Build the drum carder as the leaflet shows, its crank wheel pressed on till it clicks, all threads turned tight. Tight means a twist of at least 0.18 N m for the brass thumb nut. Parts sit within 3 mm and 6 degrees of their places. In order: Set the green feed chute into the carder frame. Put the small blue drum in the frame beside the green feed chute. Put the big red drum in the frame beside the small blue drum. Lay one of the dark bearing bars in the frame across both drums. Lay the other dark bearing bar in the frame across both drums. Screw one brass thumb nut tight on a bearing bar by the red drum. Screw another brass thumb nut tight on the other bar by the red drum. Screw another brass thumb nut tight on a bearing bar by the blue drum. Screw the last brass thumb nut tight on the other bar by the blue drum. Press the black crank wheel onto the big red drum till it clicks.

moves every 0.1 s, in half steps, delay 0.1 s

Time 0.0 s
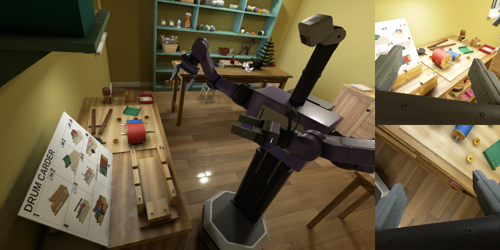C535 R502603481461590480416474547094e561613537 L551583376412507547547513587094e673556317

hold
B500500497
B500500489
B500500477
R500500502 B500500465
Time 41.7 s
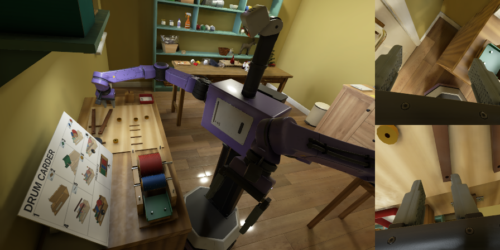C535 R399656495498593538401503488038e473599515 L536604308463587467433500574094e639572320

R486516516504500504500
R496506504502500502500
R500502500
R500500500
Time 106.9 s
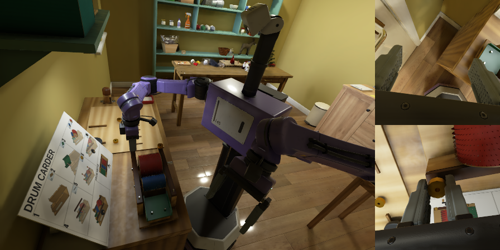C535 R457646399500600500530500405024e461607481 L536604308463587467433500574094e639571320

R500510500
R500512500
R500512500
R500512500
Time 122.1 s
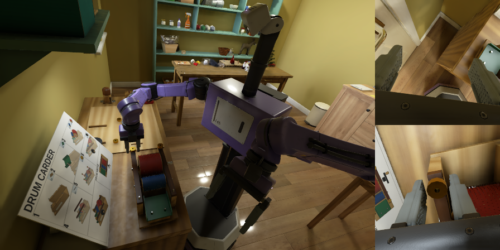C535 R457651399500600500592500539034e462615481 L536604308463587467433500574094e639571320

R500500500500372500500
R500500500500372498500
R500500500500372498500
R500498500498372498500
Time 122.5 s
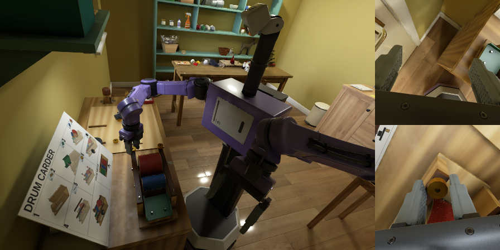C535 R457651399500600501537499593034e462611481 L536604308463587467433500574094e639571320

R500498500498374500500
R500498502498374500500e498480502
R500500502500374500500
R500500500500372500500
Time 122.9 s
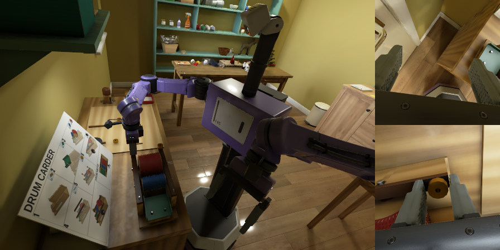C535 R457651399500600500460500592034e461606482 L536604308463587467433500574094e639571320

R500500500500372500500
R500500500498372498500
R500500500498372498500e502486504
R500498500500374500500
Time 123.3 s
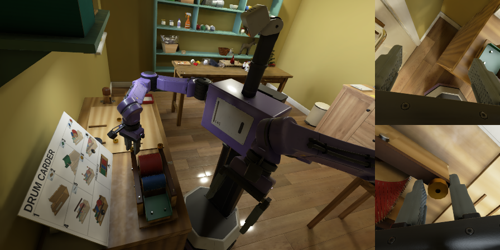C535 R457651399500600500407500537034e461602483 L536604308463587467433500574094e639572320

R500500500500374500500
R500500500500372500500
R500500500500372500500
R500498500500372498500e500490500
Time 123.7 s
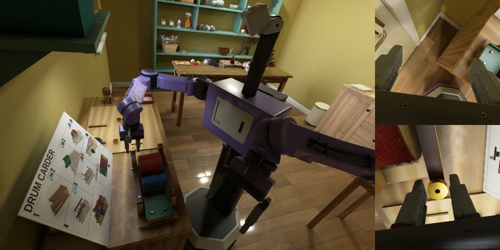C535 R457651399500600501408500460034e461599483 L536604308463587467433500574094e639571320

R500500500500372498500
R500500500500380498500
R500500500498416500500
hold
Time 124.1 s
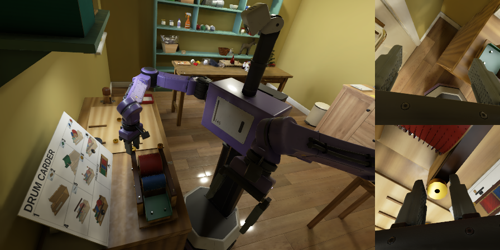C535 R457651399500600501460501408034e461597483 L536604308463587467433500574094e639571320

R500498500500488500500
hold
hold
R500500500500544500486
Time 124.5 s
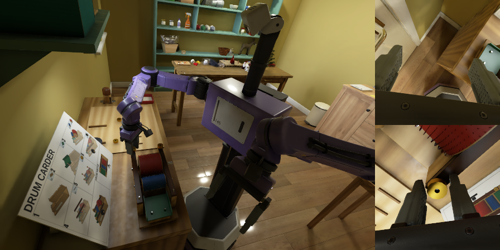C535 R457651399500600500471501404034e461596483 L536604308463587467433500574094e639571320

R500500502500588500500
R500500500500620500500
R500500500500628500500e500520500 Le500502500
R500500500500628502495
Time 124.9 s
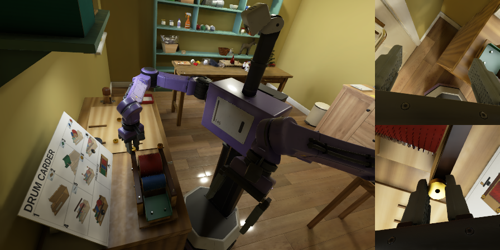C535 R457651399501600500427501431024e461597483 L536604308463587467433500574094e639571320

R500500502500628502500
R500500502500628500500
R502500502502628500500e502522500
R502500502502628500500
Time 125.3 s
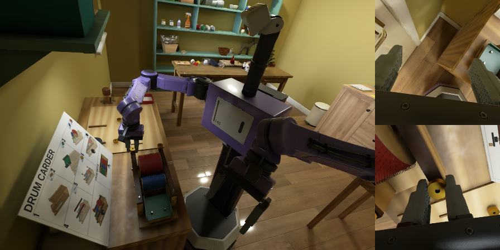C535 R457651399500600500400500503024e461600483 L536604308463587467433500574094e639571320

R502500502502628500500
R502500500500628500500
R502500500500630500500
R502500500502630500500e502528498
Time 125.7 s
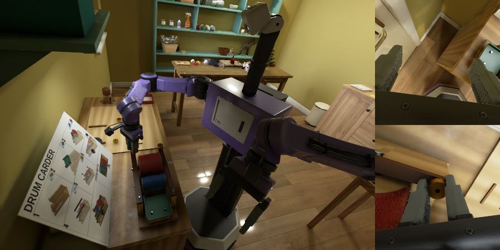C535 R457651399501600500432500573024e461604483 L536604308463587467433500574094e639571320

R502500500502628500500
R502500500502628500500
R502500500502628500500
R502500500502628500500
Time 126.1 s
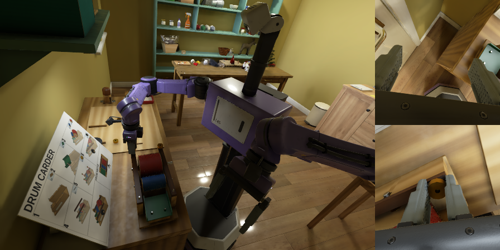C535 R457651399500600500504500600024e461608482 L536604308463587467433500574094e639571320

R502500500502628500500
R502500500500628500500
R502500500500622500500
R502500500500584500500
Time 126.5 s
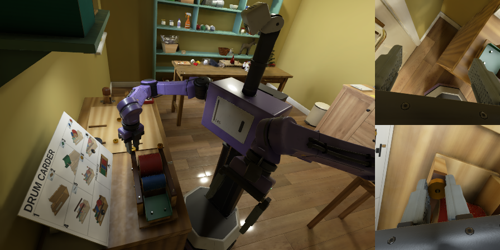C535 R457651400500600500574500567024e462612481 L536604308463587467433500574094e639571320

R502500500500542500500
hold
hold
hold
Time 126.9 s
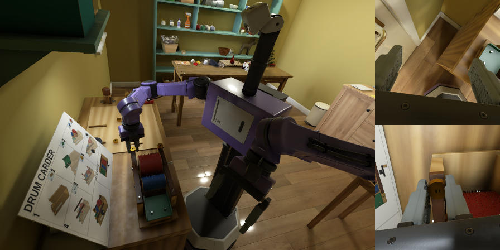C535 R457651400500600500590500544024e462614481 L536604308463587467433500574094e639571320

R502500498500514500492e500510496
R502500498500530500500
R502500498500540500500
R502500498500542500500
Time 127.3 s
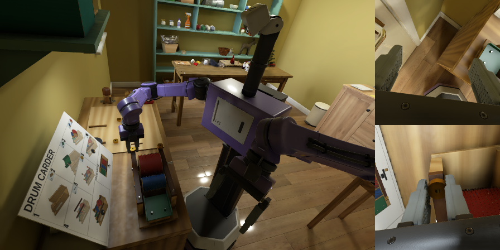C535 R457651400500600500594500534024e462615481 L536604308463587467433500574094e639571320

R502500498500544500500
R502500498500542500500
R500500500500496500500
hold
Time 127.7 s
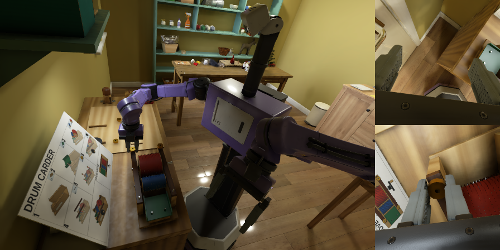C535 R457651400500600500599500511024e463617480 L536604308463587467433500574094e639571320

hold
hold
hold
R500500500500512500500
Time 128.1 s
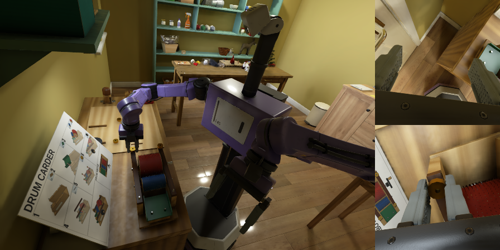C535 R457651400500600500598500520024e462616481 L536604308463587467433500574094e639571320

R500500500500528500500
R500500500500540500500
R500500500500542500500
R500500500500532500500
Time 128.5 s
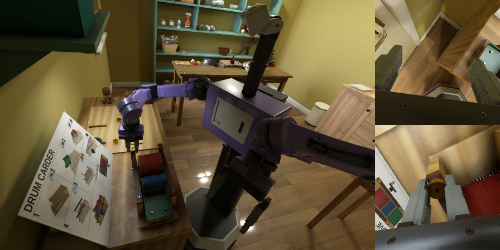C535 R457651399500600500600500505024e463617480 L536604308463587467433500574094e639571320

hold
hold
hold
R500500500500502500512
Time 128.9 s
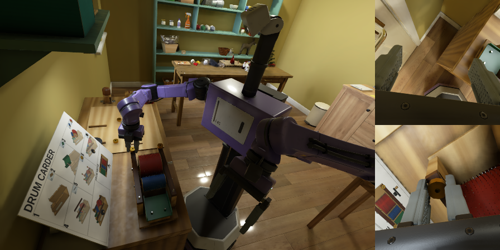C535 R457651399500600500600500495024e463617480 L536604308463587467433500574094e639571320

hold
hold
hold
R500496500
R500478500
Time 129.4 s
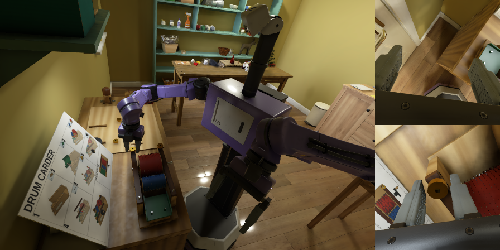C535 R457651399500600500600500495036e463618480 L536604308463587467433500574094e639571320

R498458504500494500500
R490458510500482500500
R484470518500468500503
R478482522500460500500
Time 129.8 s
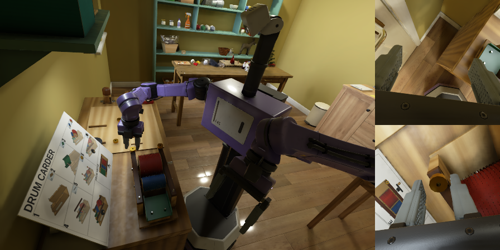C535 R457645400500600500600500499036e462614480 L536604308463587467433500574094e639571320

R476486524500454500500
R474488526500454500500
R476490524500454500500
R476492524500454500500
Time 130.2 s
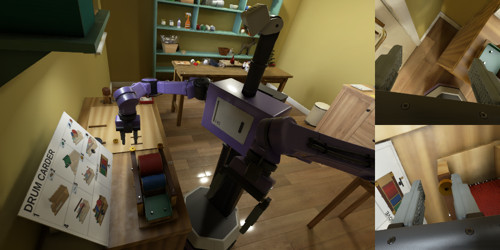C535 R453643404500600500597500525039e462610484 L536604308463587467433500574094e639571320

R478496522500454500500
R478498522500452500500
R480500520500452500500
R482502520500454500500
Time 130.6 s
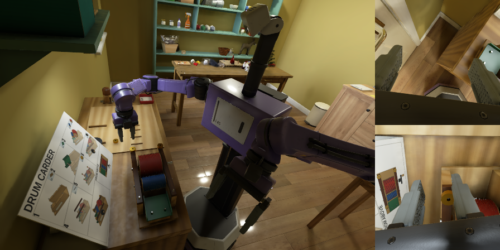C535 R449642408500600500586500552039e462608488 L536604308463587467433500574094e639571320

R482504518500454500500
R482504518500454500500
R482504518500454500500
R482504518500454500500
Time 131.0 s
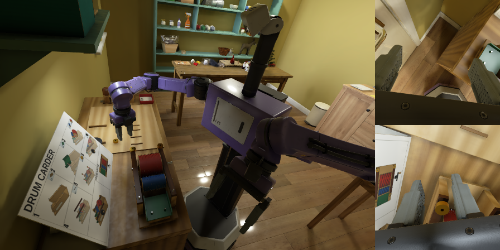C535 R445642412500600500567500574039e463606492 L536604308463587467433500574094e639571320

R482504518500454500500e504498518
R482506518500454500500e504502516
R482506520500454500500
R482506518500454500500
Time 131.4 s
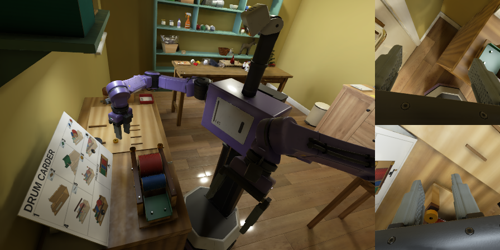C535 R442643415501600500543500590039e463605494 L536604308463587467433500574094e639571320

R482504518500452500500
R482504518500452500500
R482504518500454500500
R482506518500454500500
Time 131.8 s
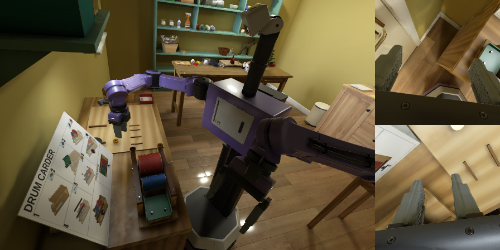C535 R439644419501600500515500599039e464604497 L536604308463587467433500574094e639571320

R482504518498454502500
R482506518500454500500
R482508518500454500500
R482510518500454500500
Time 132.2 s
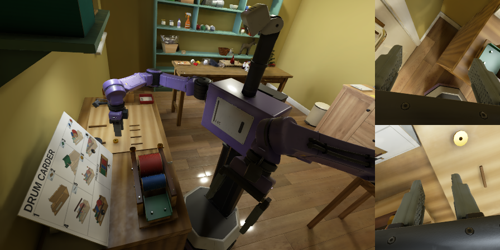C535 R436645422500600500487500599039e465603500 L536604308463587467433500574094e639571320

R482514518500454500500
R484516518500452500500
R484522518500452500500
R484524516500454500500
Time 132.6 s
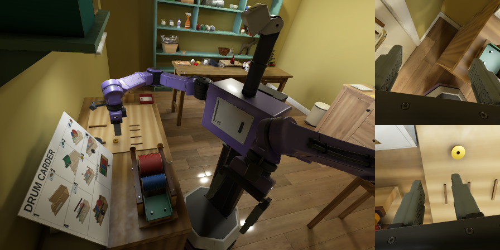C535 R433647425500600500459500591039e466602501 L536604308463587467433500574094e639571320

R484528516500454500500
R484528516500454500500
R484528516498454500500
R484528516498454500500e504512508
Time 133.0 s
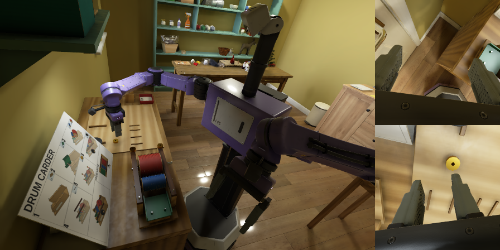C535 R430652428500600501434500575039e466603503 L536604308463587467433500574094e639571320

R484530518500454500500
R484528516500456502500
R486526514500458502500
R488520512500466500500
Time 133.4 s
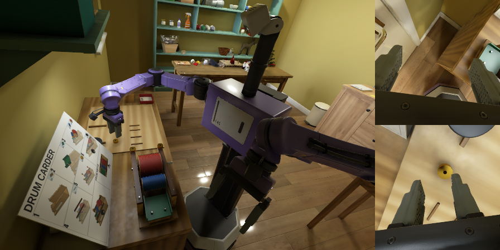C535 R427657431500600500416500554039e467604505 L536604308463587467433500574094e639571320

R492514510500476500500
R494508506500486500500
hold
hold
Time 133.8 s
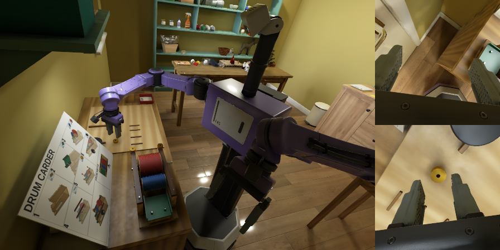C535 R426660433500600500408500539039e467604506 L536604308463587467433500574094e639571320

hold
R502512500500496500500
R502526502498492500500
R502544502
